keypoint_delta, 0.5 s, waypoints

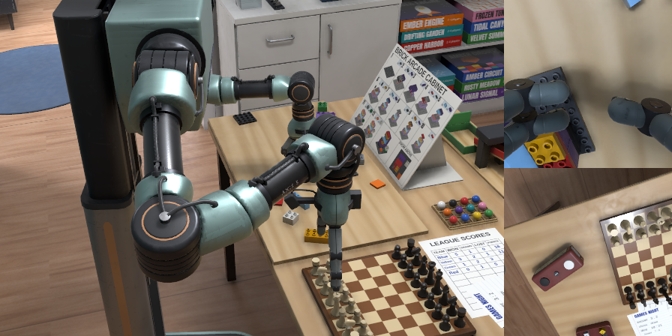R 114 782 930, 0 100 0, 0 0 100, 126, tips 0 -75 146, 12 74 147, -12 74 147. L 117 1023 1612, 6 100 -3, -100 6 5, 26, tips 0 23 130, 12 -21 130, -12 -21 131. Base. Camera 1107, -2 54 84, 100 3 0

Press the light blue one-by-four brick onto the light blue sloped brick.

R500500499500501500500501500 L485533401490498476481503539t500500500i500500500m500500500 B500500500
